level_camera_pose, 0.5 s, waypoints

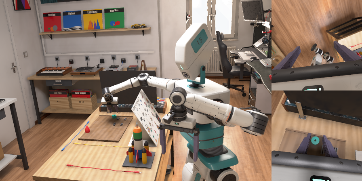R -235 819 2023, 10 81 57, 99 -1 -17, 44. L 142 607 971, 0 100 1, -88 0 48, 128. Base. Camera 890, -2 31 95, 100 7 0
R441705756510581557599499483044 L536652493500600501412500548128 B500500500

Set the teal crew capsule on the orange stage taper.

R441716755510581557599500483044
